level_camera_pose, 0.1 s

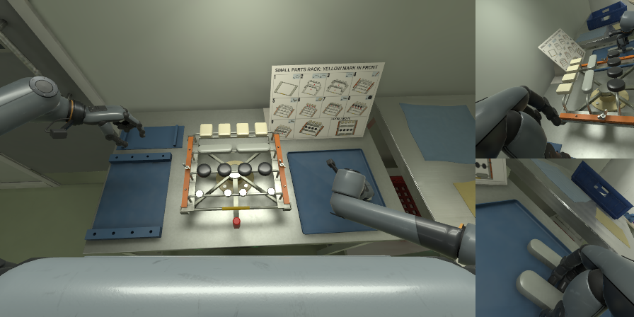R 409 736 274, 0 100 0, 98 0 21, 33, tips 17 22 124, 26 72 125, 6 71 125, -13 40 66. L -323 521 376, 23 97 -12, -76 11 -64, 24, tips 17 -18 124, 26 -74 125, 6 -44 75, -13 -40 66. Base. Head 0 60. Camera 752, 0 87 50, 100 0 0
R602684318500600500598500521033t500500500i500500500m500500500r500500500 L419630344523597488424511436024t500500500i500500500m500500500r500500500 B500500500 E500500

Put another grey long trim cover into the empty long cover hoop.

R602684318500600500598500521015t500504500i499494500m500495500 Lt500501500r500499500
